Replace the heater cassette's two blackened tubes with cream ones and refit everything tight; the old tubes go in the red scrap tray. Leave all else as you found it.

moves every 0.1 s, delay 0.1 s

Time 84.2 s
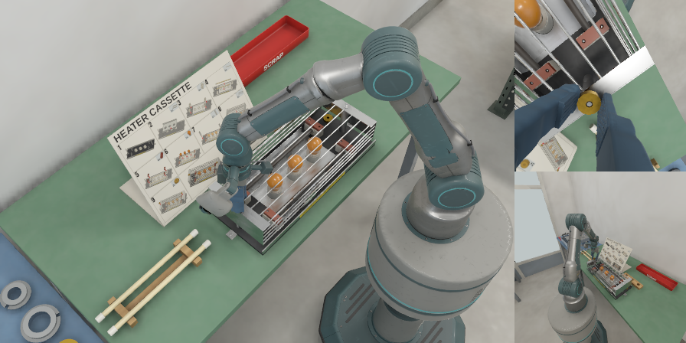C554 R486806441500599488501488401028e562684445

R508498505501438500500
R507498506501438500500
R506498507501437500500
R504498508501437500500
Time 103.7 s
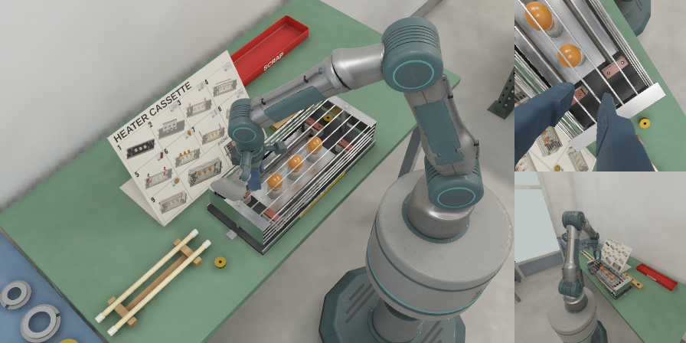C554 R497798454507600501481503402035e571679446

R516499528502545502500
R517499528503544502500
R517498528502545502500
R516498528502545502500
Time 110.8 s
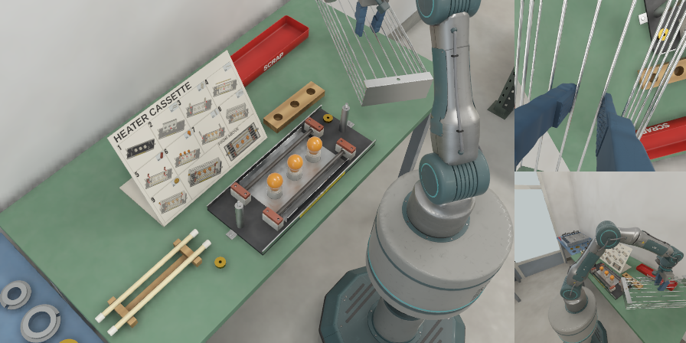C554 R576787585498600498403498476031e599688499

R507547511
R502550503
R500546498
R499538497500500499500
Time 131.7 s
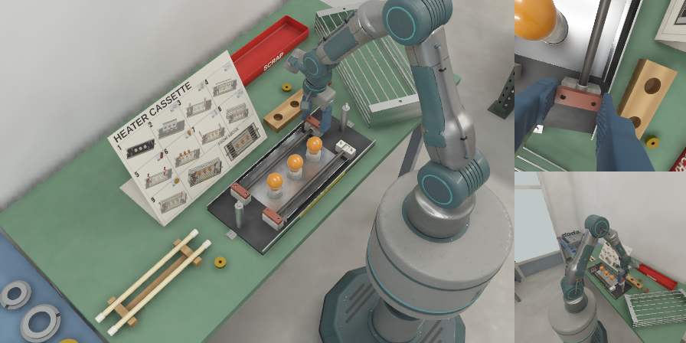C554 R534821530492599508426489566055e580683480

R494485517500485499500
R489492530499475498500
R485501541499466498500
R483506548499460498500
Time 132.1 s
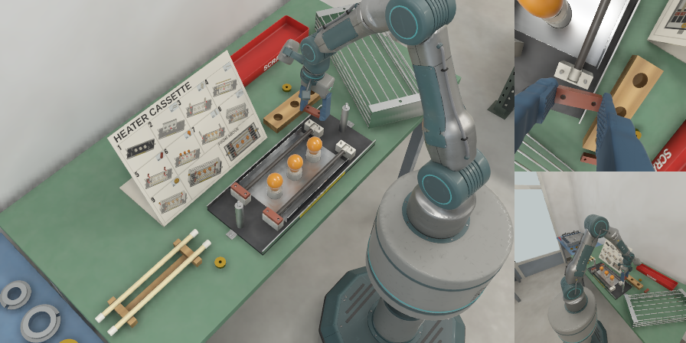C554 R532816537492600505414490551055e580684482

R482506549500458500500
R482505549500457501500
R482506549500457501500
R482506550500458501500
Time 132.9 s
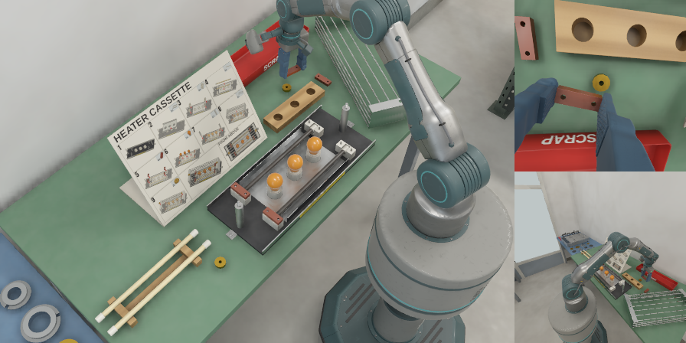C554 R517823577493599493420490441055e568712511

R496523510501490502500
R499519502
R500513499
hold
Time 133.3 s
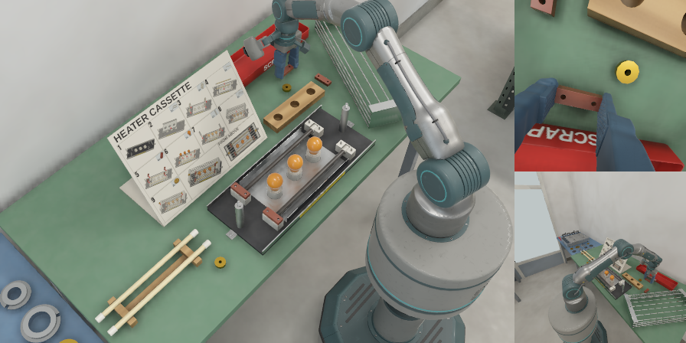C554 R515832583492599491433488427055e566723518

R500501499
hold
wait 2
R500499498500500500510
R500499498500500500509
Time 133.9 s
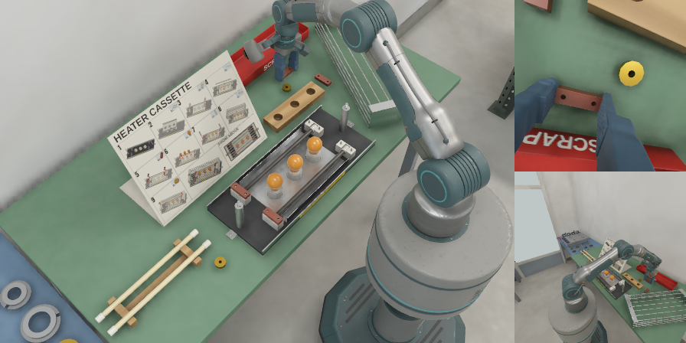C554 R515834583492599492433488427055e565724518

hold
hold
hold
hold
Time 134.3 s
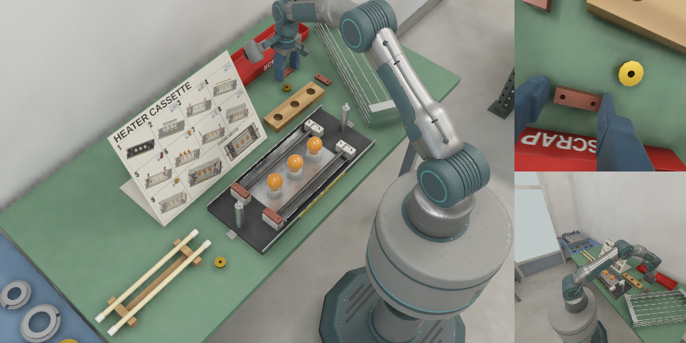C554 R515834583492599491433488427064e565724518

R500497498
R499494497
R498489497
R499482498
R500471499
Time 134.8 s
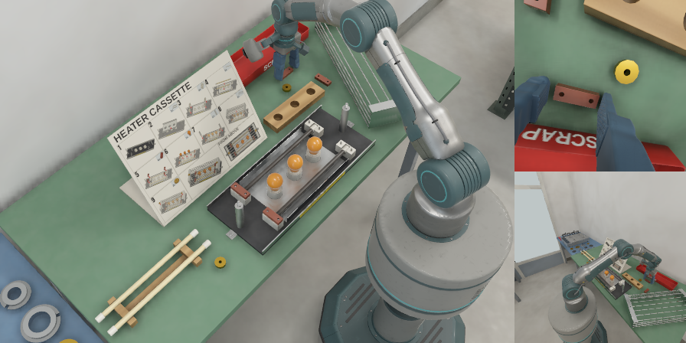C554 R514831583492599491433488427064e566722517

R501457499
R500445498
R500437498
R499436494500498499500
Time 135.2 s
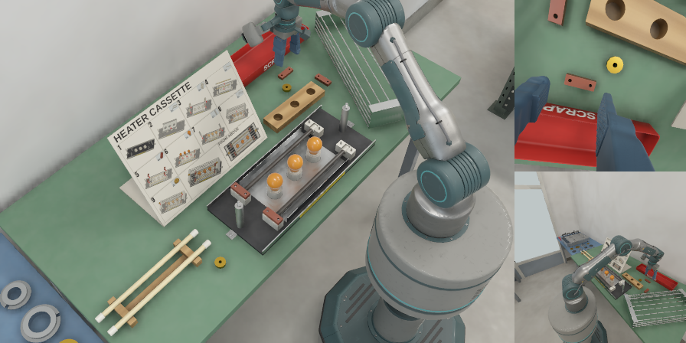C554 R514814583492599492433488427064e568716514

R498439486500495499500
R495454470500489499500
R491476451501483500500
R488494437501478499500
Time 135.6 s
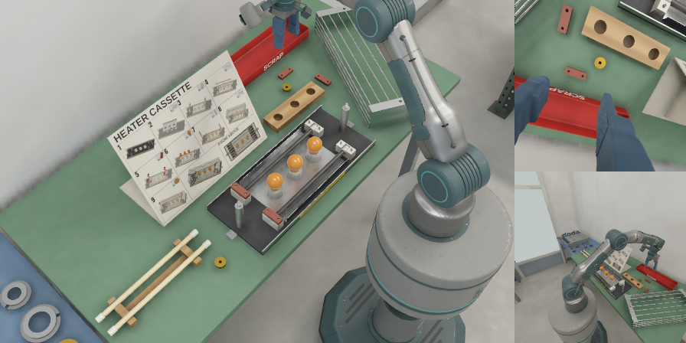C554 R512792572493599492444490418064e570702503

R488501433501476499500
R488502434501476499500
R488503435500476499500
R488502434500476499500
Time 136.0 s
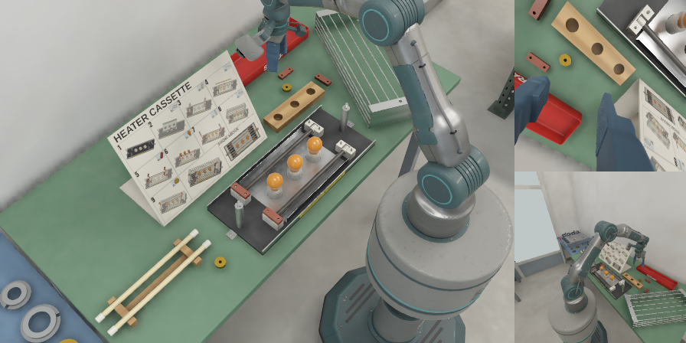C554 R508793549497600493470492405064e570693491

R489502435500476500500
R489502434500476500500
R489502435499476499500
R488502435499476499500
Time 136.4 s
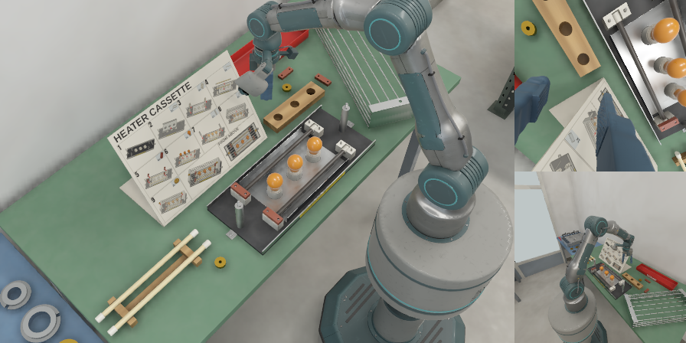C554 R503795519501600493508493401064e570685474

R488502435498477499500
R488502435498477500500
R488502435498476500500
R489502435498476500500
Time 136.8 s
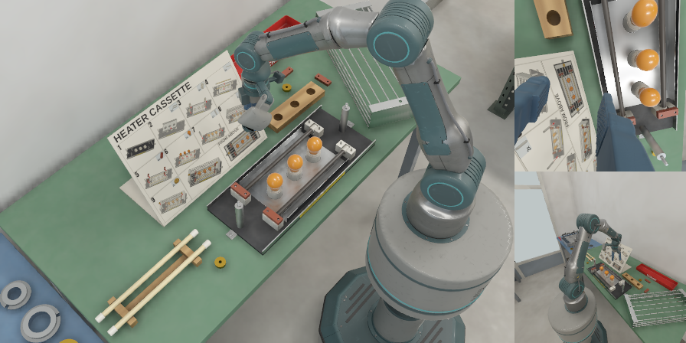C554 R498796496504600493536492407064e569683466

R489502435498476499500
R489507437498477499500
R489515440497478499500
R492527454497484500500
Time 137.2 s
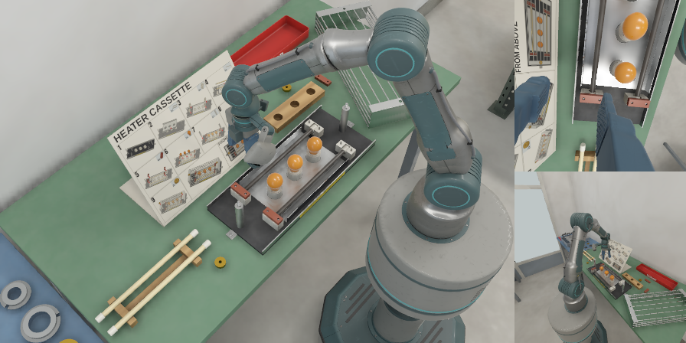C554 R493798470508599494565490425064e567682456

R496539475498491500500
R499541492
R500532500
R501518501
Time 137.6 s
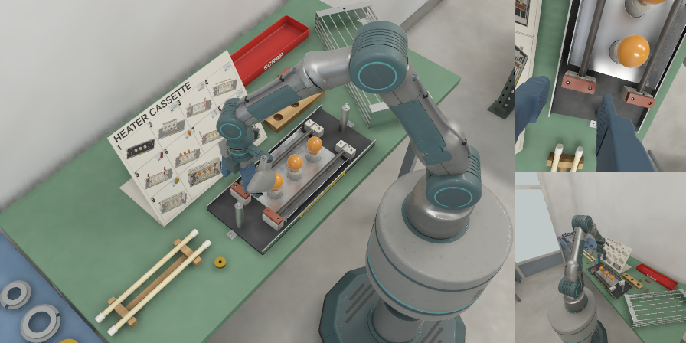C554 R491815461510599493573488433064e557688453

hold
hold
R501499500
hold
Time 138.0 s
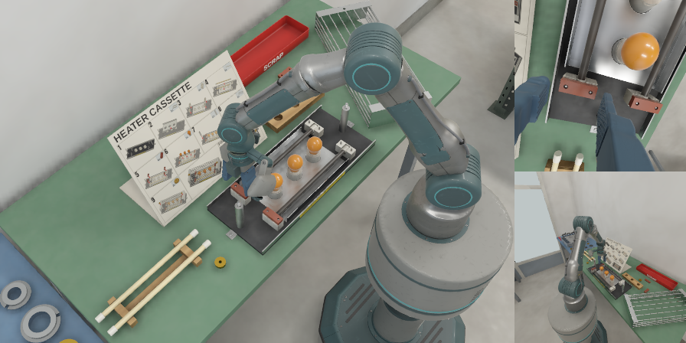C554 R492816461509599492573488433064e556689453

R501499500
hold
hold
R502498501
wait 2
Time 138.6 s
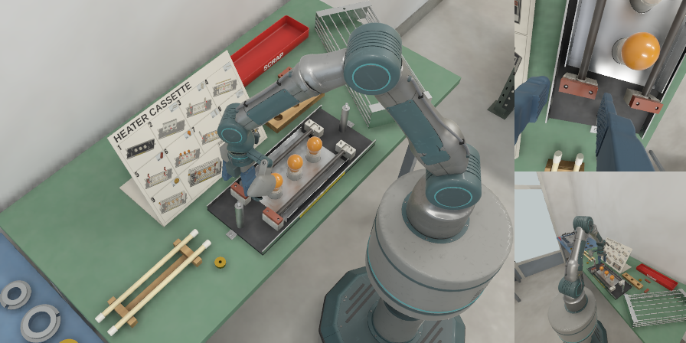C554 R492816461509599492573488433064e556689453

hold
R502504500
R503509500
R503515500
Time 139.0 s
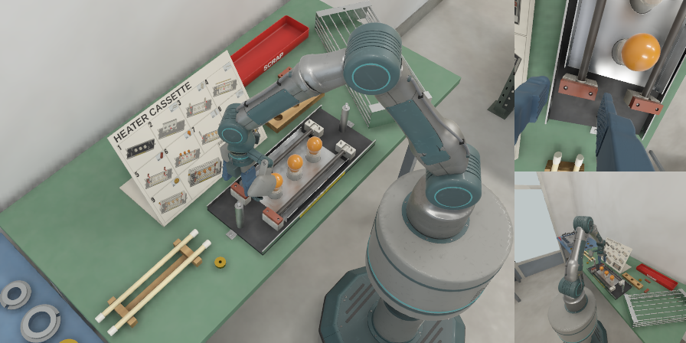C554 R492818461509599492573488433064e556689453

R502516500
R500514501
R499509502
R499503502500500501500
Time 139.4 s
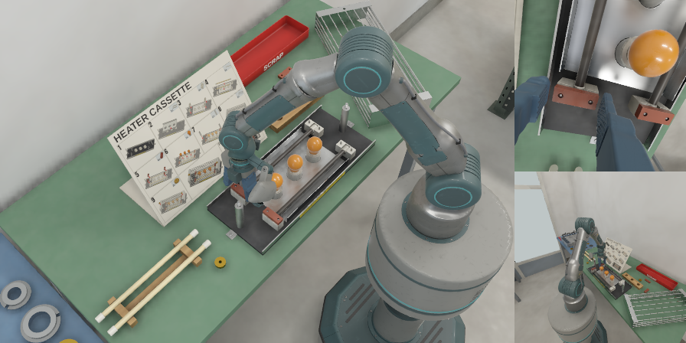C554 R492824461509599492573488433064e552691454

hold
hold
R501499499500500500484
hold
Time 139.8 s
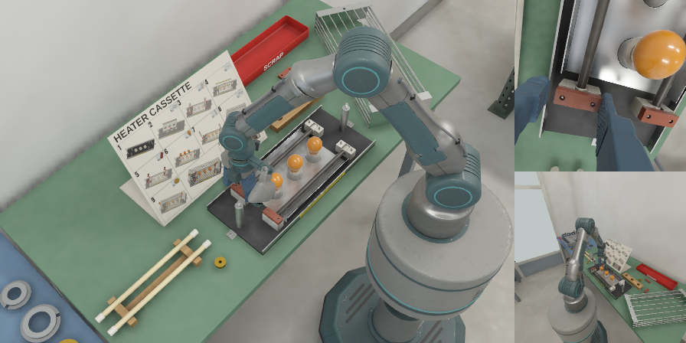C554 R491825462508599492573488433061e551692454

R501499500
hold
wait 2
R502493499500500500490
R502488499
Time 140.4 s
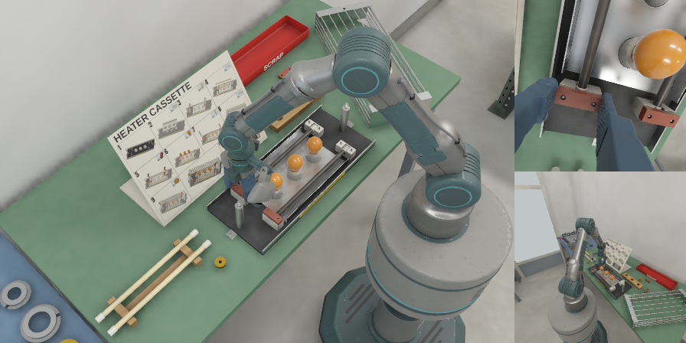C554 R491825462508599492573489433055e551692454

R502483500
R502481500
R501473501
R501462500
